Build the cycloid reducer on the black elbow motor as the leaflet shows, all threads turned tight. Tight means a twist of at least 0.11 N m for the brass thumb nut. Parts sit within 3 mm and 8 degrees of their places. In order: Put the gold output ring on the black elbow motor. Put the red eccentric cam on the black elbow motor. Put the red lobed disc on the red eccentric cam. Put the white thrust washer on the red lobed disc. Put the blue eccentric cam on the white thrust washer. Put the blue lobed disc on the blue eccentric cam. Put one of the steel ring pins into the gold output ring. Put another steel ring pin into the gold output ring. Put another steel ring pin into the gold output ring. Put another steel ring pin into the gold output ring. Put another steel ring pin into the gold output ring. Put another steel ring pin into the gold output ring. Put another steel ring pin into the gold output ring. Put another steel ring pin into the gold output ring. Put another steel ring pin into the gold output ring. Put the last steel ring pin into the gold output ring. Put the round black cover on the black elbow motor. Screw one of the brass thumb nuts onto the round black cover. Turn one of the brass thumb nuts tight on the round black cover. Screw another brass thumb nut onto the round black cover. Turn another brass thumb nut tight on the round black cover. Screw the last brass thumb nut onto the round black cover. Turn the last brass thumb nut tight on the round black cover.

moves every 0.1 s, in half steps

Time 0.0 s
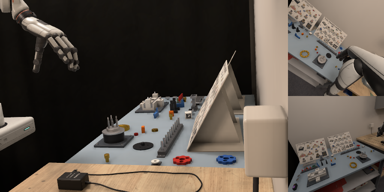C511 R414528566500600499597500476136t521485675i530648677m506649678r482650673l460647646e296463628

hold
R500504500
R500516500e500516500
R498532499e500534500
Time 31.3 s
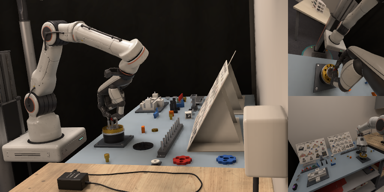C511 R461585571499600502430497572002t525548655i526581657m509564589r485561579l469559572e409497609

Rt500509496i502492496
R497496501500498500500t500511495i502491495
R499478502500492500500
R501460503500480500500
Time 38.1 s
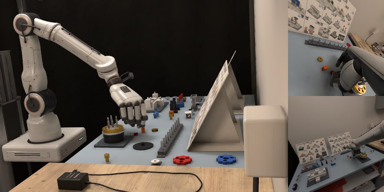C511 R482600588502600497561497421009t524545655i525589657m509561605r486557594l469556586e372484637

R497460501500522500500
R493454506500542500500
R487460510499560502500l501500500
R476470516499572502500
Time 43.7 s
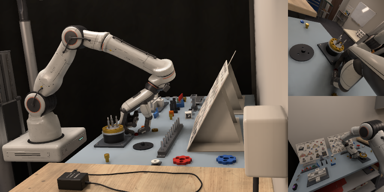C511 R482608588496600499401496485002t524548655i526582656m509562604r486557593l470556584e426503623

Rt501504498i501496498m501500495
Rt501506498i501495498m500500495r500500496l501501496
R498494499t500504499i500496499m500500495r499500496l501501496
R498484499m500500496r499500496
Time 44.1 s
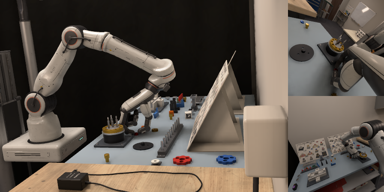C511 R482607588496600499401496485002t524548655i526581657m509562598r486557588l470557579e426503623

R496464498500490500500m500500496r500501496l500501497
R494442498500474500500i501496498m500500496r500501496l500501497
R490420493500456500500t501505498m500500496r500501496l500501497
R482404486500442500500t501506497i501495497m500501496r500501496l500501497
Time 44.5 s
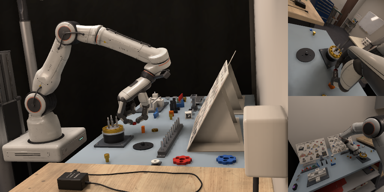C511 R481593587497600499408497461002t524548655i526581657m509562593r486558583l469558575e418498626

R476396479500434500500t501507497i501494497l500501497
R472394475499430502500i501493496m500502498r499502498l500501498
R471394477497430501500t501509496i502492496m500502498r499502498
R471394477497430501500i502491496
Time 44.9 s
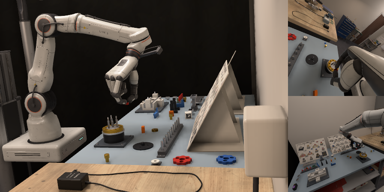C511 R475570582498600498440497420003t524548655i526581657m509564589r486560580l469559573e396488632

R471394477497430501500r500502499
R472394475500432500500
R471396477500430500500
R469398476498428499500
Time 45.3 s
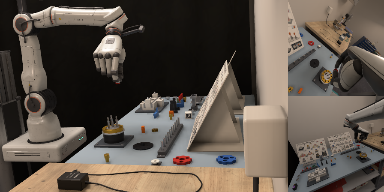C511 R469548577499600497490497401003t524548655i526581657m509564589r486561580l469559572e371484637

R473414477499428497500
R475436478499430497500
R479460482499434497500
R484480487499440497500
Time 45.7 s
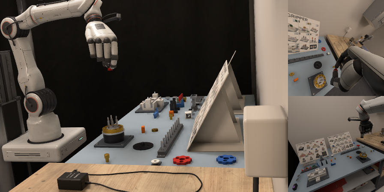C511 R464536573500600497541497409003t524548655i526581657m509564589r486561580l469559572e354486644

R488500488500444496500
R491514492502448496500
R492526494502454496500
R493534495500458496500
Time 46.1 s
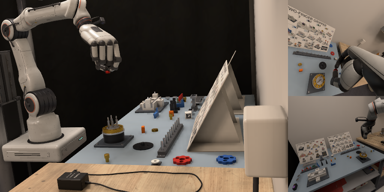C511 R462539571501600497573497431003t524548655i526581657m509564589r486561580l469559572e351488651

R496542494500460496500
R498548495502460496500
R499556497501462498500
R498558499501464498500
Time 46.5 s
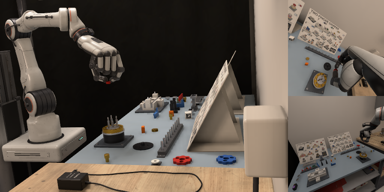C511 R462550571503600497590497457003t524548655i526581657m509564589r486561580l469559572e354488654

R500562500503462499500
R501562498503462499500
R498566499503462499500
R498566499503460497500
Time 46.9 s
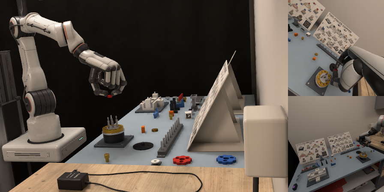C511 R461564571503600499599497485003t524548655i526581657m509564589r486561580l469559572e360486650

R498570499501458498500
R501572498501456498500
R500570500503458499500
R498562499502466501500
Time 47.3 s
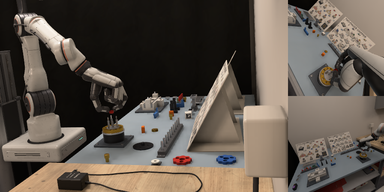C511 R462580570504600501598496517003t524548655i526581657m509564589r486561580l469559572e370484640

R500542500500478500500
R500518500
hold
Rt501508497i501493496
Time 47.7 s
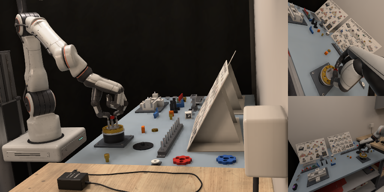C511 R462583570504600500597496524003t525548655i526581657m509564589r486561580l469559572e373484636

Rt500505498i500495497
Rt500504498i500496497
R500504500502500501500m500499501
R500508500
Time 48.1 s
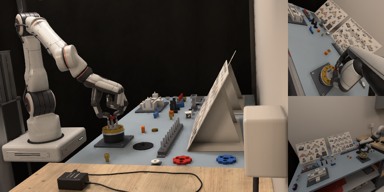C511 R462584571503600501597497523003t525548655i526581657m509564589r486561580l469559572e373484635

R498510499
R498508499t500506498i501495498
R500506500t500507497i501494497m500500499
R500506500
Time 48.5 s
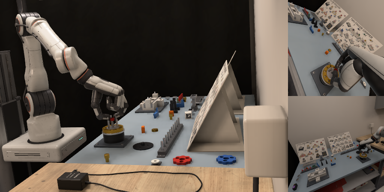C511 R462586571503600501597497523003t525548655i526581657m509563589r486561580l469559572e373484635

Rt500508497i501493497
R500504500
R500504500t500505498i501495498m500501500
Rt500504498i501496498
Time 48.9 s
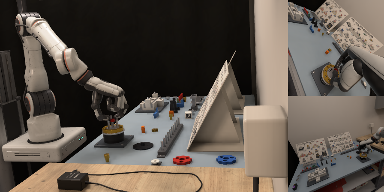C511 R462586571503600501597497523003t525549655i526581657m509564589r486561580l469559572e374484635

hold
Ri501495497m500500501
hold
hold
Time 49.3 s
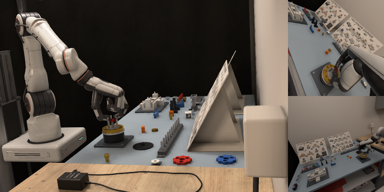C511 R462586571503600501597497523003t525548655i526581657m509564590r486561580l469559572e374484634

R498502499m500500499
R498504499
Rt499505498
R498506499t499506498i501494497
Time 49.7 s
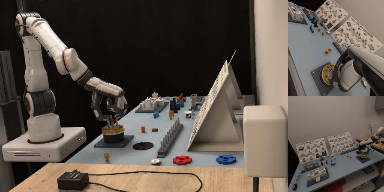C511 R462587571503600501597497523003t525549654i526582657m509564589r486561580l469559572e374484634

Rt499507498i501493497
Rt499508497i501492496
Ri502491496
Rt499508497i502490495
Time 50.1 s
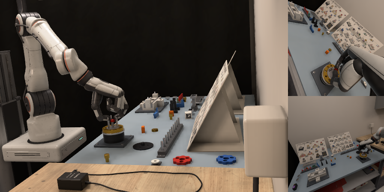C511 R462587571503600501597497523003t525549654i526582657m509564589r486561580l469559572e374484634

hold
R501502498
R500500496
R500500496
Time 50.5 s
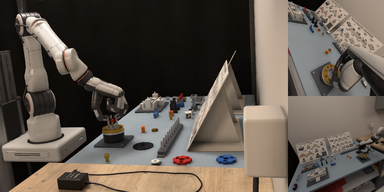C511 R462587571503600501597497523003t526549655i526582657m509564589r486561580l469559572e374484634

hold
hold
R499502497
R499504497
hold
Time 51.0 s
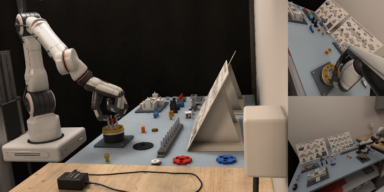C511 R462587571503600501597497523003t526549655i526582657m509564589r486561580l469559572e374484634

hold
R501500498
R500496500
R498494499
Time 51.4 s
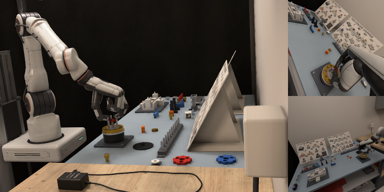C511 R462586571503600501597497523003t525548655i526581657m509564589r486561580l469559572e374484635

R498492499
R499490497
R501488498
hold
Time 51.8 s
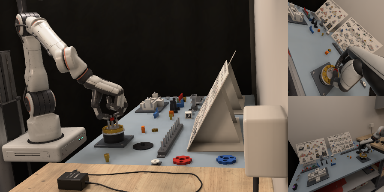C511 R462585571503600501597497523003t525548655i526581657m509564589r486561580l469559572e373484635

hold
hold
R500470500500506500500
R500442500500514500500
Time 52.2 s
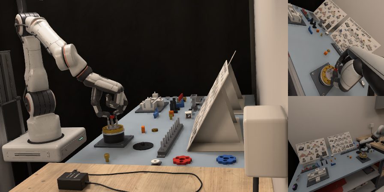C511 R462581570503600501598497520003t524548655i526581657m509564589r486561580l469559572e372484636

R500424500500530500500
R500422500500544500500
R499420502500546500500
R499424502500544500500t500510495
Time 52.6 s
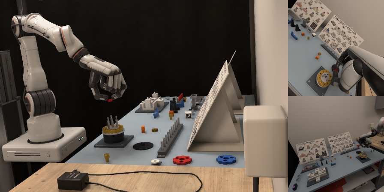C511 R462564570504600501599496489003t524548655i526581657m509564589r486561580l469559572e364485647

R501428503497544501500
R502432501497542501500
R500432500500540500500
R500434500500540500500
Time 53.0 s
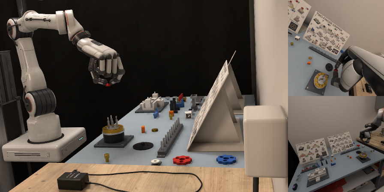C511 R462549570504600499591496458003t523548655i526581657m509564589r486561580l469559572e356487653

R502436501499540502500
R503442503499540502500
R503450503499542502500
R503456503499542502500
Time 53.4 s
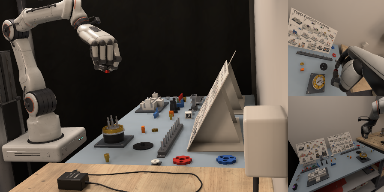C511 R462537571503600498573496432003t523548655i526581657m509564589r486561580l469559572e351488653

R507466505499546502500
R508476506499550502500
R511490509498554504500
R515506511498560504500
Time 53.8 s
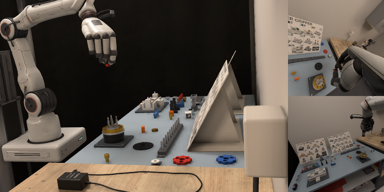C511 R464532572503600497541496409003t523548655i526581657m509564589r486561580l469559572e351487647

R520532515501566503500
R523556518501570503500t502510495i501492496
R525582522500572504500
R527602524502572505500
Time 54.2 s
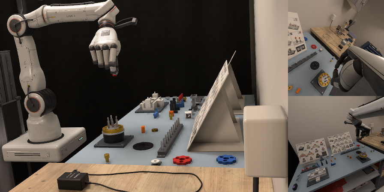C511 R469545576502600496488496401003t524548655i526581657m509564589r486561580l469559572e364485639

R527614524502570505500
R525612524502568505500
R525612524503570503500
R525614524503570503500
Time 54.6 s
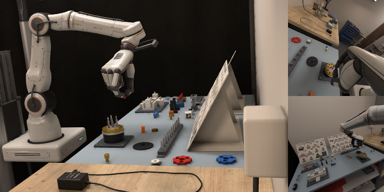C511 R475569581499600496439496421003t524548655i526581657m509564589r486561580l469559572e389486633

R525612524503568503500
R523610523502568501500
R523612523503570499500
R519608521503566499500
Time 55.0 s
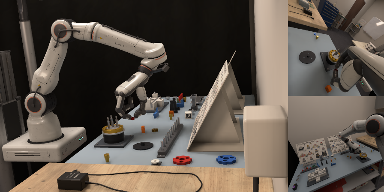C511 R480593586497600497408496462003t524548655i526581657m509564589r486561580l469559572e414495628

R512594514504554500500
R503570508504536500500
R497538501503518497500
R497512501503506497500
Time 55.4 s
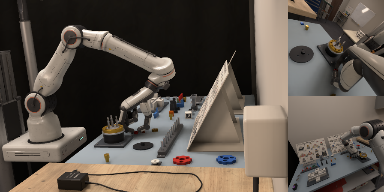C511 R482606588496600498401496485003t524548655i526581657m509564589r486561580l469559572e425503623

hold
Rt501507496i501495497
R498500499t501505497i501497498
R498502499m500500501
